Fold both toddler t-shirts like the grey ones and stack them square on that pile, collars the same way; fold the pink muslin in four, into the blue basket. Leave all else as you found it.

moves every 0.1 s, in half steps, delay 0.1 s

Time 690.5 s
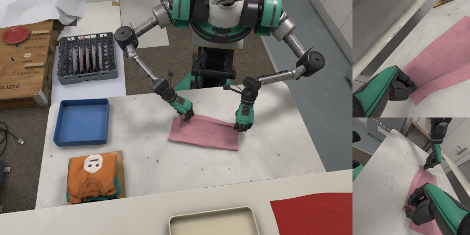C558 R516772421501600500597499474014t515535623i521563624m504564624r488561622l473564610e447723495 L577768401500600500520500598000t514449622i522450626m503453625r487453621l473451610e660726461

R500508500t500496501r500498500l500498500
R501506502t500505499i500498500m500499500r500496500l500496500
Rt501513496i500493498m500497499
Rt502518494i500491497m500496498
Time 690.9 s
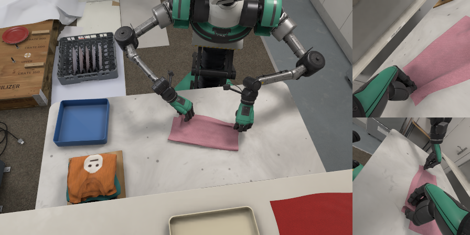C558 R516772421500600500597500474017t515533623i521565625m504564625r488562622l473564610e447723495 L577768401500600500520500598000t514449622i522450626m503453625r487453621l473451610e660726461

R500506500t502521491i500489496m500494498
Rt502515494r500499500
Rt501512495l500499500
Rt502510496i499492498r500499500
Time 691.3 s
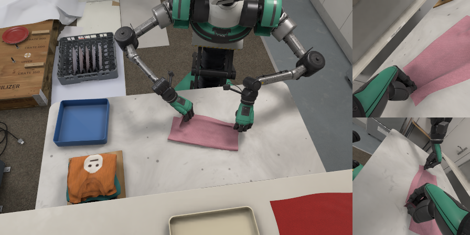C558 R516772421501600500597499474000t516546619i521560623m504560623r488560622l473562610e447723494 L577768401500600500520500598000t514449622i522450626m503453625r487453621l473451610e660726461

R501506502t502508496r500498500l500498500
Rt502506498i499493499
Rt502510496i500491497m501497499l500498500
R500506500
Rt503516492i499488496m500495499r500499500
R501506502t503517491i499487495
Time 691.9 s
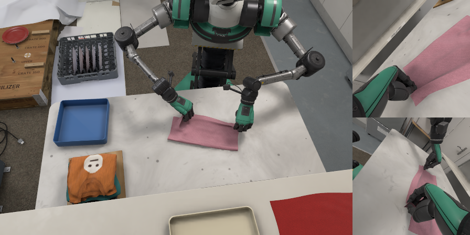C558 R516772421501600500597499474000t515546620i521559624m505559623r488558622l472560610e447723494 L577768401500600500520500598000t514449622i522450626m503453625r487453621l473451610e660726461

Rt503518491m500494498
R503506501i499486495r500499500l500499500
Rt504518491
Rt504518491r500499500l500498500
Rm500494498r500499500
R500506500t504519491i500486495
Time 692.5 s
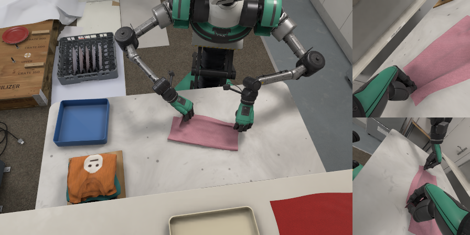C558 R517772421501600500597499474000t514547620i520559624m504558624r488556622l472558610e447723494 L577768401500600500520500598000t514449622i522450626m503453625r487453621l473451610e660726461

Ri500485495r500499500
hold
Rt504519490m501493497r500498500l500499500
Ri498485494
Rt504520489
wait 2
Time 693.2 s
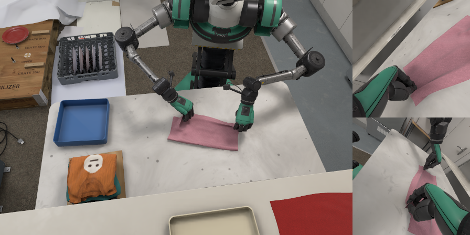C558 R517772421501600500597499474000t514547620i522558624m504557624r488554622l472556610e447723494 L577768401500600500520500598000t514449622i522450626m503453625r487453621l473451610e660726461

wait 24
L499494498t505479488i497515493m501506496r500499501l499499500
L498488496t503494496i499504498m500496500r499491501l499495500
L498482496t501518502i499486501m500482502r499484501l498483501
L500476500501502497500t500530504i498478501m500479501r500481500l499476500
L501476506t501529504i499483500m499480502r501488500l501483500
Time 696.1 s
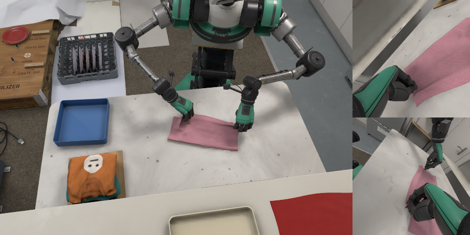C558 R517772421501600500597499474000t514547620i522558624m504557624r488554622l472556610e447723494 L577766401500600500519500598000t514449620i523448626m503449624r487445622l471445610e660725461

L503480512i499488500m501490500r501491499
L504486514m501496500r500494500l501497499
L502490510i499497500
L501496506r500498500
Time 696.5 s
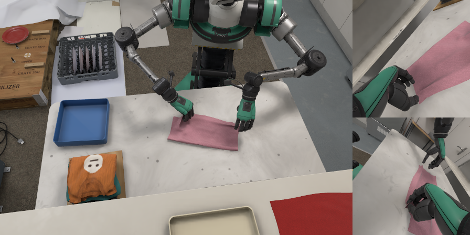C558 R517772421501600500597499474000t514547620i521558624m504557624r488554622l472556610e447723494 L578762403501600500520500598033t515477624i522430626m504429626r487430622l472428610e661724461

hold
L500500500
hold
hold
L496500497498498501500e501494497
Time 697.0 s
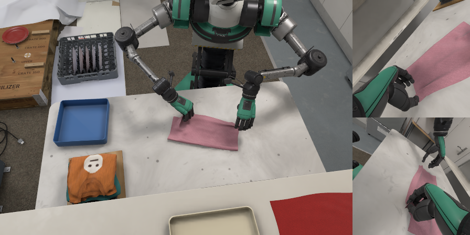C558 R517772421501600500597499474000t514547620i522558624m504557624r488554622l472556610e447723494 L578761404501600500520500598034t515478624i521428626m504429626r487428622l472427609e661724461

L494502496495498503500
L493504494492496502500
L491508495490496502500
L492514497488496503500
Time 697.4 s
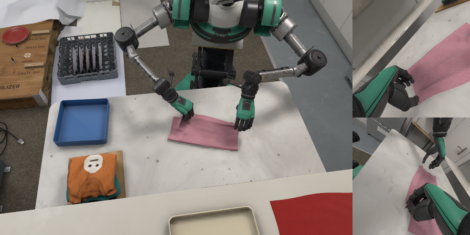C558 R517772421501600500597499474000t514547620i522558624m504557624r488554622l472556610e447723494 L577762403500600495518505598034t515478624i521428626m504429626r487428622l472427609e661723461

L496518500490496502500
L500518500
L500518500498500501500
hold
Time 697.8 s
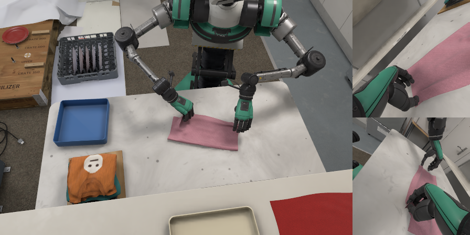C558 R517772421501600500597499474000t514547620i522558624m504557624r488554622l472556610e447723494 L576765402498599490516510598034t515478624i521428626m504429626r487428622l472427609e661726462

hold
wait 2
L500502500
hold
L500504500
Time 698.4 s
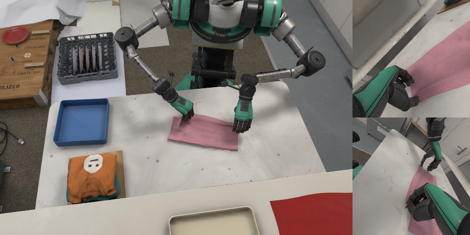C558 R517772421501600500597499474000t514547620i522558624m504557624r488554622l472556610e447723494 L576766402498599489516511598034t515478624i521428626m504429626r487428622l472427609e661726462

L499504498
L499504498
L500504500
hold
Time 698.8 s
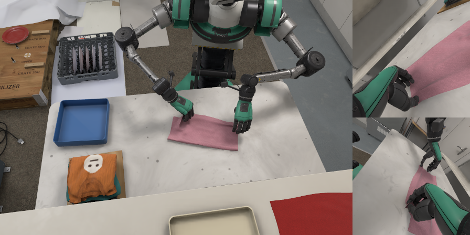C558 R517772421501600500597499474000t514547620i522558624m504557624r488554622l472556610e447723494 L576767402498599489516511598034t515478624i521428626m504429626r487428622l472427609e661727462

L500502500
L500504500
hold
L500504500
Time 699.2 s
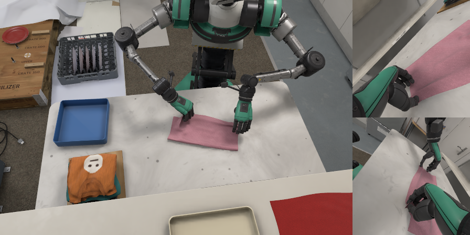C558 R517772421501600500597499474000t514547620i522558624m504557624r488554622l472556610e447723494 L576768402498599490516511598034t515478624i521428626m504429626r487428622l472427609e661727462

hold
L499504498
hold
L500502500
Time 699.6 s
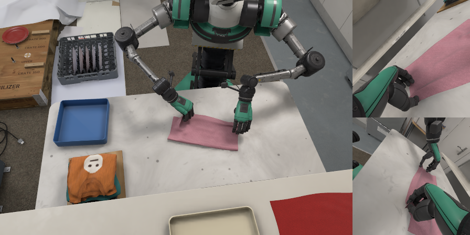C558 R517772421501600500597499474000t514547620i521558624m504557624r488554622l472556610e447723494 L576769402498599490516511598034t515478624i521428626m504429626r487428622l472427609e661727462

L500502500
L500504500
hold
L500504500
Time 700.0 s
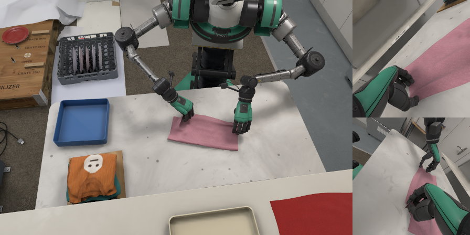C558 R517772421501600500597499474000t514547620i522558624m504557624r488554622l472556610e447723494 L576769402498599490516511598034t515478624i521428626m504429626r487428622l472427609e661727462

hold
R500500500500500500500 L500500500
hold
hold
hold
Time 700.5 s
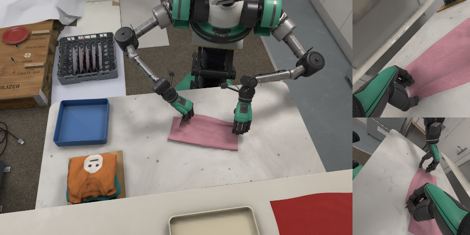C558 R517772421501600500597499474000t514547620i521558624m504557624r488554622l472556610e447723494 L576769402498599490516511598034t515478624i521428626m504429626r487428622l472427609e661728462

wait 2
L499500503t500499501i500503500m500502500r500501500l500502500
L500500504t500497500m500501500r500505500l500505500
L501502506t501486497i500508498m500504499r500507500l500507500
L501502506t500495500i500505500m500505500r500504500l501504500
Lt500497500i500504500m500505500r500503500l501503500
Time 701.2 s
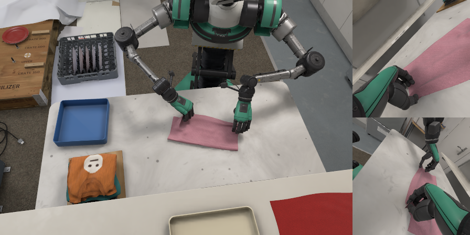C558 R517772421501600500597499474000t514547620i521558624m504557624r488554622l472556610e447723494 L576770403498599490516511598023t515470623i521434625m504431625r487434622l472432609e661728463

L502500504t499500501i500503500m500504500r500504500l500503500
L501500506t500499500i500502500m500501500r500505500l500505500
L501500506t501491498i500505499m500502499r500505500l500505500
L501500506t500500501i500501500m500502500r500502500l500502500
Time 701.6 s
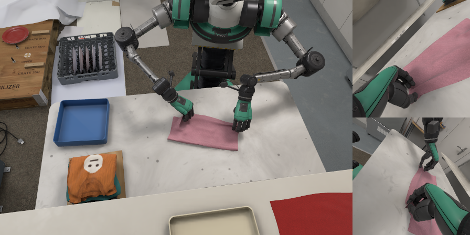C558 R517772421501600500597499474000t514547620i521558624m504557624r488554622l472556610e447723494 L576769404498599489516511598017t515469624i521437625m504436625r487438622l472436609e662728463

L503502505t500498500i500504500m500505500r500504500l500504500
L503502505t499499501i500503501
L501500506t500496500i500504500m500505500r500505500l500505500
L501500506i500505500m500505500r500505500l500505500
